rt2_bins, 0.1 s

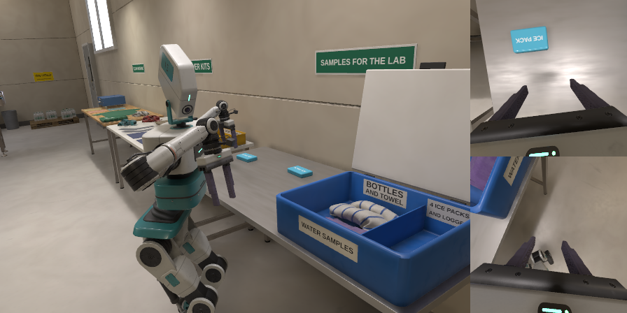R 302 -319 212, 17 -12 -98, -56 -83 0, 69. L 156 674 152, 10 10 -99, 70 -71 1, 112. Base. Camera 535 -1405 687, -16 95 -28, 99 15 -7

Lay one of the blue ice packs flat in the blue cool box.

0 128 128 128 128 128 129 117 124 129 128 129 128 129 33 128 128 127
